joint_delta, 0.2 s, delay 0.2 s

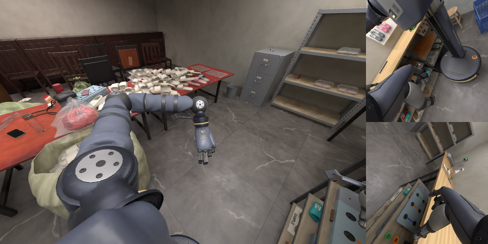R joints 106 36 -122 99 55 -67 69, 616 -231 75, 0 -34 -94, 100 0 0, 72, tips 15 -12 123, 15 106 124, 6 44 75, -10 40 66, -21 39 60. L joints 77 71 -83 113 121 -79 -90, 378 247 77, 8 -6 -99, 59 81 0, 39, tips 15 -20 124, 24 -74 126, 6 -74 125, -10 -40 66, -21 -39 60. Torso joints 665. Base. Head 48 40. Camera 105 64 537, 51 57 -64, 74 -67 0

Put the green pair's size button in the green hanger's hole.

R501500500501500500500501t500500500i500499500m500500500r500500500l500500499 L500500500501500500501501t500500500i500499500m500500500r500500500l500500500 B572500499 E499500
